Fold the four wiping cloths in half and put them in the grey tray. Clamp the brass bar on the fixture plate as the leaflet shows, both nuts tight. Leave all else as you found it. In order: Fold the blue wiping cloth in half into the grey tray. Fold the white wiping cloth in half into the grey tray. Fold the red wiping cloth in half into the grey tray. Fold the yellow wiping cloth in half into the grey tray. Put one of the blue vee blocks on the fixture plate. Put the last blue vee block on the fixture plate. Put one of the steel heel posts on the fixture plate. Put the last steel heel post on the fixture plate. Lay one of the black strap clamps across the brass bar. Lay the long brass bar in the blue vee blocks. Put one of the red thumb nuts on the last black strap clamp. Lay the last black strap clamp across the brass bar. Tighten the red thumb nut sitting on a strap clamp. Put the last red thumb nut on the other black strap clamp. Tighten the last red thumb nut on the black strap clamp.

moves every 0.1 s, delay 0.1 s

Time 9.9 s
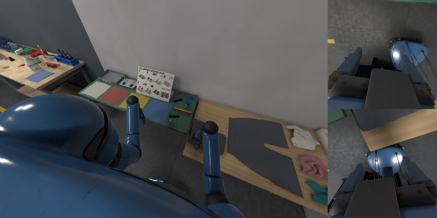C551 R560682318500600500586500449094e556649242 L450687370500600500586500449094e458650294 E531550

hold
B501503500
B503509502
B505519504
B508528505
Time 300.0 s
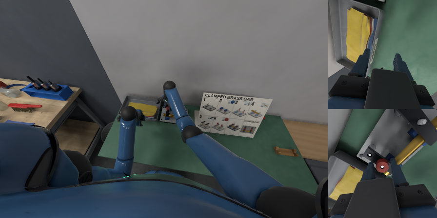C555 R510674372500600500571500430039e535624297 L462663341505593537495537407058e450653253 E509554

R500500499500450500500
R500499499500450500500
R500499500500449500500
R500500500500449500500
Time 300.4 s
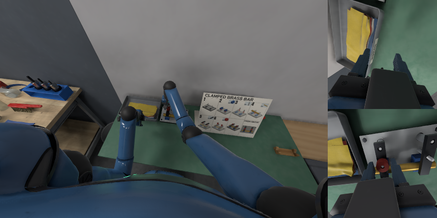C555 R510674372500600500600500499039e535624297 L462663341505593537495537407058e450653253 E509554

R500500500500450500500
R500500500500450500500
R500500500500450500500
R500500500500449500500
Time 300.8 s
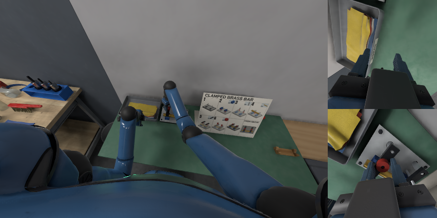C555 R510674372500600500573500569039e535624297 L462663341505593537495537407058e450653253 E509554

R500499500500449500500
R500499499500450500500
R500500499500450499500
R500500500500449500500
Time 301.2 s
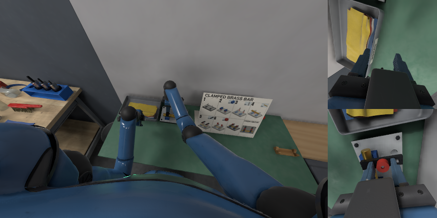C555 R510674372499600500505500600039e535623297 L462663341505593537495537407058e450653253 E509554

R500499500500449500500
R500499500501450500500
R500500500501450500500
R500500500500450500500
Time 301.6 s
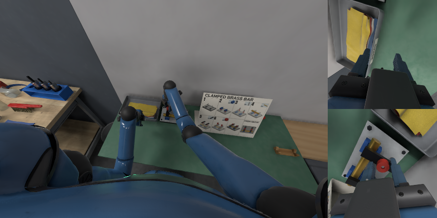C555 R510674372500600500434500575039e535623297 L462663341505593537495537407058e450653253 E509554

R500500499500451500500
R500500500500460500500
R500500500500472500500
R500499500500485500500
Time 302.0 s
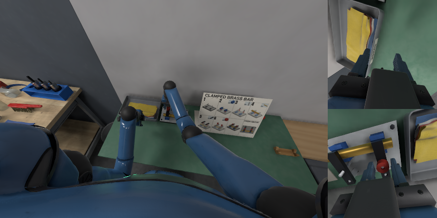C555 R510674372500600500401500515039e535623297 L462663341505593537495537407058e450653253 E509554

R500500499500495500500
hold
hold
R500499500500500500461
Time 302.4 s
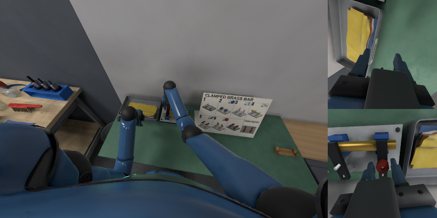C555 R510674372500600500400500501039e535623297 L462663341505593537495537407058e450653253 E509554

hold
hold
hold
R500500500
hold
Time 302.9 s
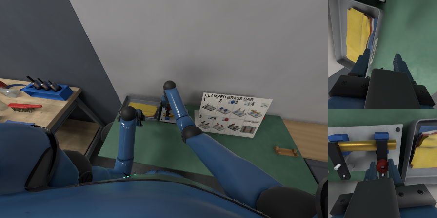C555 R510674372500600500400500501028e535623297 L462663341505593537495537407058e450653253 E509554

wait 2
R500500500500509500500
R500500500500520500500
R500500500500530500500
R500500500500538500500
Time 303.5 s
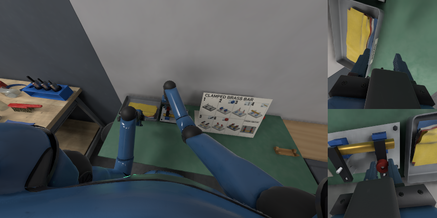C555 R510674372500600500401500515028e535623297 L462663341505593537495537407058e450653253 E509554

R500500500500541500500
R500500500500541500500
R501500500500542500500
R501500500500542500500
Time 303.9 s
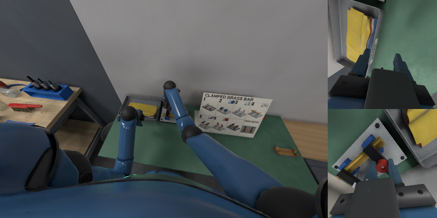C555 R510674372500600500427500568028e535623297 L462663341505593537495537407058e450653253 E509554

R501500500500542500500
R501500499500542500500
R501500499500542500500
R501500499500542500500
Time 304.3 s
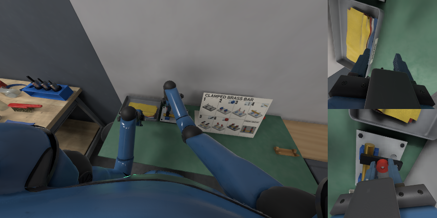C555 R510674372500600500482500598028e535623297 L462664341505593537495537407058e450653253 E509554

R501500499500542500500
R501500499500542500500
R501499499500542500500
R501499499500542500500
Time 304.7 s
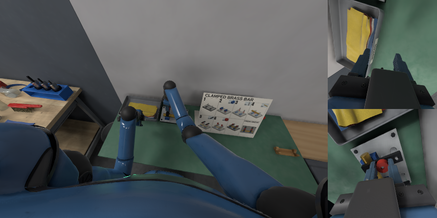C555 R510674373500600500544500590028e535623297 L462664341505593537495537407058e450653253 E509554

R501499498500542500500
R501499498500542500500
R501499498500542500500
R501499498500542500500
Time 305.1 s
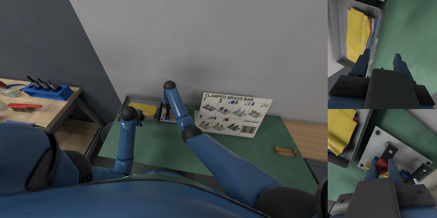C555 R510674372500600500589500545028e535623297 L462664341505593537495537407058e450653252 E509554

R500499498500542500500
R500499498500542500500
R500499498500542500500
R500499498500542500500
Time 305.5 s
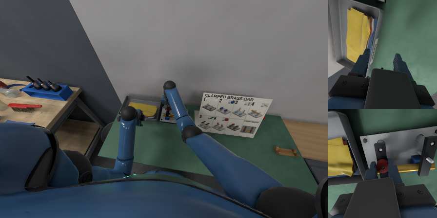C555 R510674373500600500599500483028e535623297 L462664341505593537495537407058e450653252 E509554

R500499498500542500500
R500499498500542500500
R500499498500542500500
R499499498500542500500
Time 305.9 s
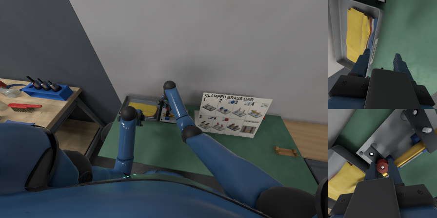C555 R510674373500600500569500428028e535623297 L462664341505593537495537407058e450653252 E509554

R499499498500542500500
R499499498500542500500
R499499499500542500500
R499499499500542500500
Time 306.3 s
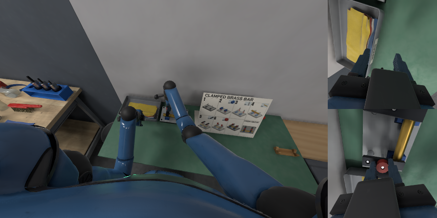C555 R510674372500600500512500401028e535623297 L462664341505593537495537407058e450653253 E509554

R499499499500542500500
R499499499500542500500
R499499499500542500500
R499499499500540500500
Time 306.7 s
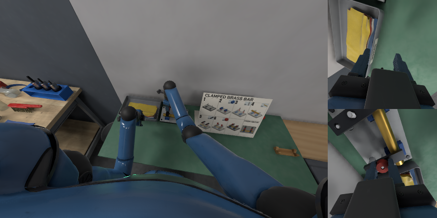C555 R510674372500600500450500413028e535623297 L462663341505593537495537407058e450653253 E509554

R499499500500533500500
R499499500500524500500
R499499500500513500500
hold
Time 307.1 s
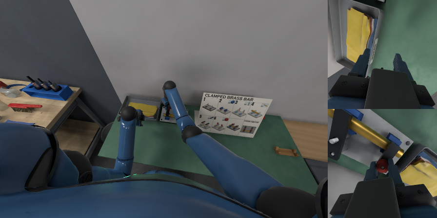C555 R510674372500600499415500448028e535623297 L462663341505593537495537407058e450653253 E509554

hold
hold
R500499500500499500511
hold
hold
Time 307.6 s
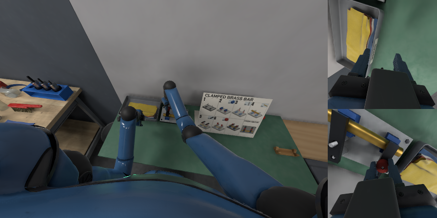C555 R510674372500600499413500451028e535623297 L462663341505593537495537407058e450653253 E509554

hold
R500500499500498500500
R500500500500490500500
R500500500500478500500
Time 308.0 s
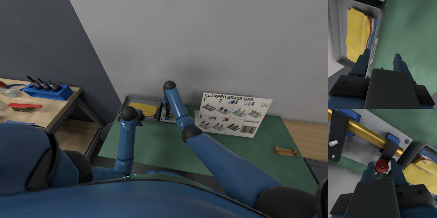C555 R510674372500600500415500448039e535623297 L462663341505593537495537407058e450653253 E509554

R500500500500465500500
R500500499500455500500
R500500500500450500500
R500500500500450500500
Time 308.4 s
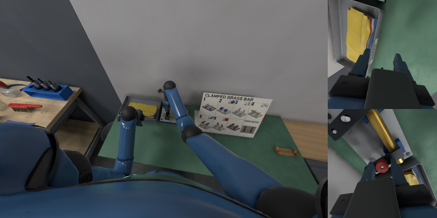C555 R510674372500600500456500410039e535623297 L462663341505593537495537407058e450653253 E509554

R500500500500450500500
R500500499500449500500
R500499500500449500500
R500499500500450500500
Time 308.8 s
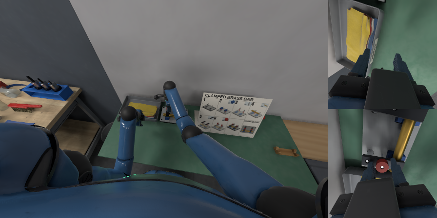C555 R510674372500600500531500405039e535623297 L462663341505593537495537407058e450653253 E509554

R500500500500450500500
R500500499500450500500
R500500500500449500500
R500500500500449500500
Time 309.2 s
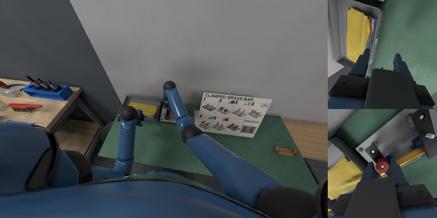C555 R510674372500600500588500453039e535624297 L462663341505593537495537407058e450653253 E509554

R500499500500450500500
R500499499500450500500
R500500500500449500500
R500500500500449500500
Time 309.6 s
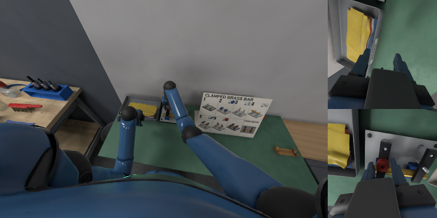C555 R510674372500600500596500527039e535624297 L462663341505593537495537407058e450653253 E509554

R500499500500450500500
R500499500500450500500
R500500500500449500500
R500500499500450500500
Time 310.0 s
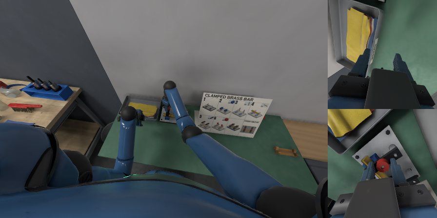C555 R509674372499600500550500587039e535624297 L462663341505593537495537407058e450653253 E509554

R500500499500450500500
R500500500500449500500
R500499500501449500500
R500499500501450500500
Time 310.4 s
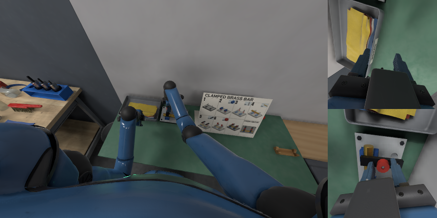C555 R510674372499600499476500597039e535623297 L462663341505593537495537407058e450653253 E509554

R500500500500450500500
R500500500500449500500
R501500500500449500500
R500500500500452500500
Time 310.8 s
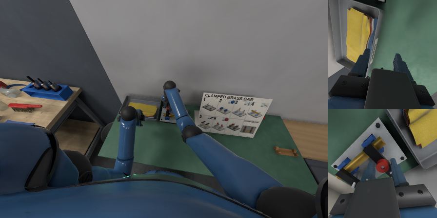C555 R510674372500600500415500553039e535623297 L462663341505593537495537407058e450653253 E509554

R500499500500461500500
R500499499501471500500
R500499499501484500500
hold
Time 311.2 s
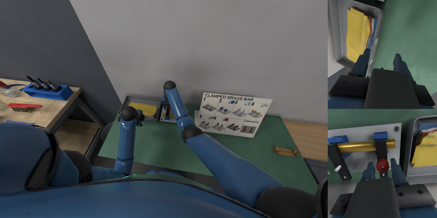C555 R510674372500600500400500502039e535623297 L462663341505593537495537407058e450653253 E509554

R500500500
R500500500500501500461
hold
R500500500500500500500
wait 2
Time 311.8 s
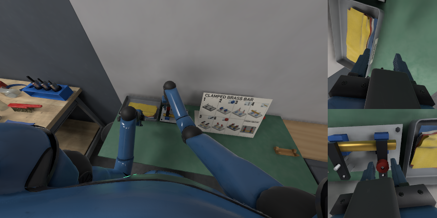C555 R510674372500600500400500501035e535624297 L462663341505593537495537407058e450653253 E509554

hold
hold
hold
R500499500500515500500
R500499500500529500500
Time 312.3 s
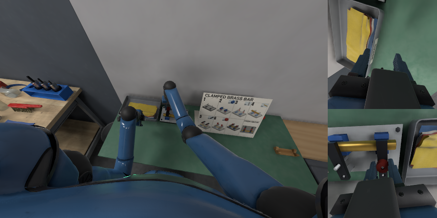C555 R510674372500600500400500504028e535624297 L462663341505593537495537407058e450653253 E509554

R500499500500534500500
R500499500500534500500
R500499500500534500500
R500499500500534500500
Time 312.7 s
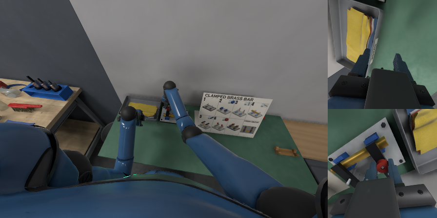C555 R510674372500600500415500552028e535624297 L462663341505593537495537407058e450653253 E509554

R501499500500534500500
R501499500500535500500
R501499500500535500500
R501499499500534500500
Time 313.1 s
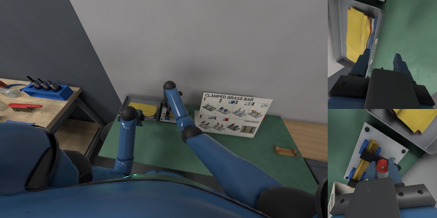C555 R510674372500600500453500588028e535624297 L462663341505593537495537407058e450653253 E509554

R501499499500534500500
R501499499500534500500
R501499499500535500500
R501499499500532500500
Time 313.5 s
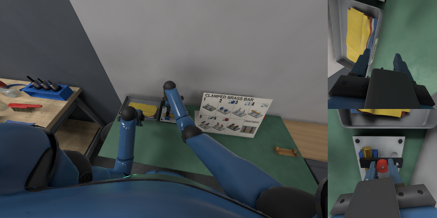C555 R510674372500600500503500600028e535623297 L462664341505593537495537407058e450653252 E509554

R501499499500520500500
hold
hold
hold
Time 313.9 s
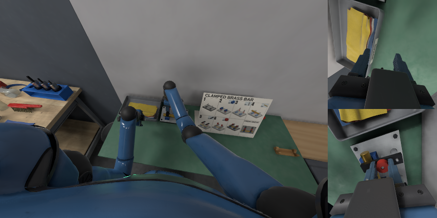C555 R510674372500600500527500596028e535623297 L462664341505593537495537407058e450653253 E509554

R501499499500514500500
R501499499500529500500
R501499499500534500500
R501499498500534500500
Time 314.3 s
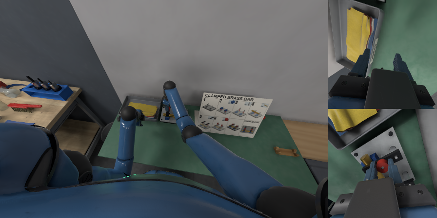C555 R510674372500600500553500585028e535623297 L462664341505593537495537407058e450653253 E509554

R501499498500534500500
R501499498500532500500
R501499498500520500500
hold
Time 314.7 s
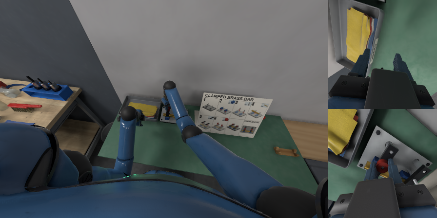C555 R510674372500600500586500551028e535623297 L462664341505593537495537407058e450653252 E509554

hold
R501499498500514500500
R500499498500529500500
R500499498500534500500
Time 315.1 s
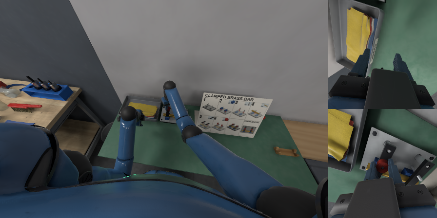C555 R510674372500600500594500535028e535623297 L462664341505593537495537407058e450653252 E509554

R500499498500534500500
R500499498500534500500
R500499498500532500500
R500499498500520500500
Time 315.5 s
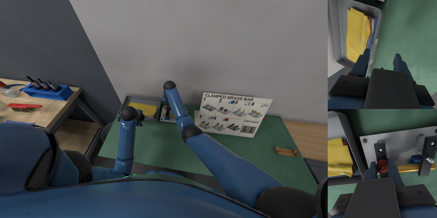C555 R510674373500600500599500484028e535623297 L462664341505593537495537407058e450653252 E509554

hold
hold
R500499498500514500500
R500499498500529500500
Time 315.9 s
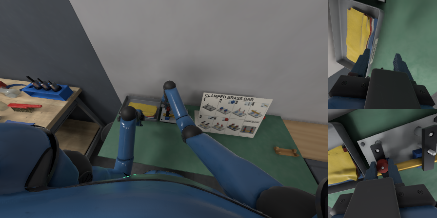C555 R510674373500600500595500470028e535623297 L462664341505593537495537407058e450653252 E509554

R500499498500534500500
R500499498500534500500
R499499498500534500500
R499499498500532500500
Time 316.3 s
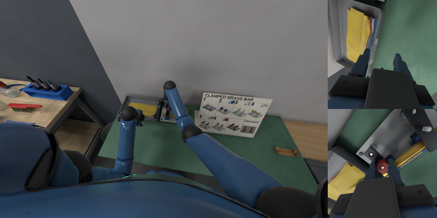C555 R510675373500600500568500427028e535623297 L462664341505593537495537407058e450653252 E509554

R499498498501520500500
hold
hold
hold
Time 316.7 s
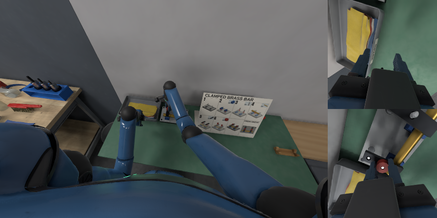C555 R510674372500600500549500413028e535624296 L462664341505593537495537407058e450653252 E509554

R499498498500514500500
R499498498500528500500
R499498499500533500500
R499498499500534500500
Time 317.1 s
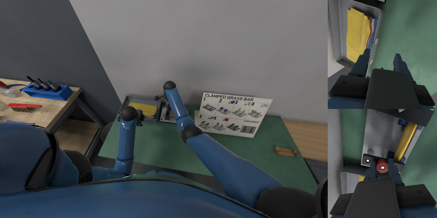C555 R510675372500600500523500403028e535623297 L462664341505593537495537407058e450653252 E509554

R499498499500535500500
R499498499500532500500
R499498499500520500500
hold
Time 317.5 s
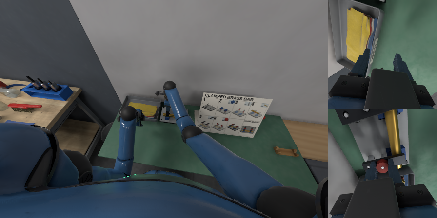C555 R510675372500600500475500403028e535623297 L462663341505593537495537407058e450653253 E509554

hold
hold
R499498499500514500500
R499498499500529500500
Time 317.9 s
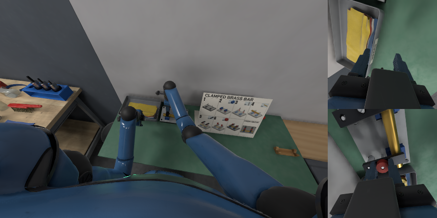C555 R510675372500600500470500405028e535623297 L462663341505593537495537407058e450653253 E509554

R499498499500534500500
R499498499500534500500
R499498500500534500500
R499498500500532500500
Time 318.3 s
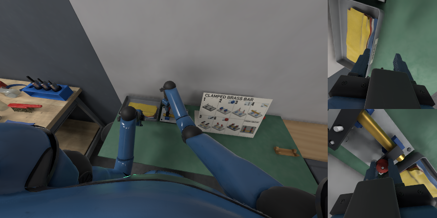C555 R510675372500600500427500431028e535623297 L462663341505593537495537407058e450653253 E509554

R499498500500520500500
hold
hold
hold
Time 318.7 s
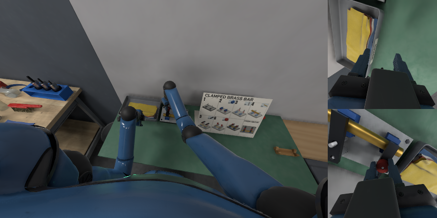C555 R510675372500600500413500451028e535623297 L462663341505593537495537407058e450653253 E509554

R500499500500500500511
hold
hold
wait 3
R500500500500498500500
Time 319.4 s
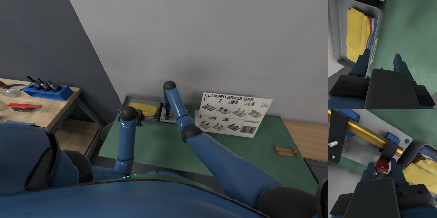C555 R510674372500600500413500451039e535623297 L462663341505593537495537407058e450653253 E509554

R500500500500489500500
R500500499500477500500
R500499499500464500500
R500499500500454500500
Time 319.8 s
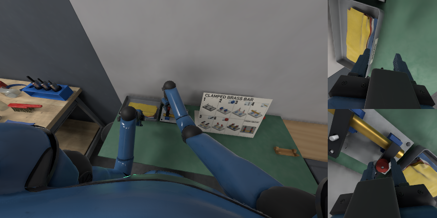C555 R510674372500600500423500436039e535623297 L462664341505593537495537407058e450653253 E509554

R500500500500449500500
R500500500500448500500
R500500500500449500500
R500500500500449500500
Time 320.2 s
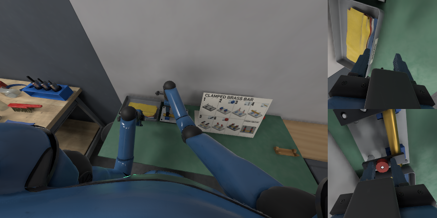C555 R510674372500600500486500401039e535623297 L462663341505593537495537407058e450653253 E509554

R500500499500448500500
R500499499500448500500
R500499500500449500500
R500500500500449500500
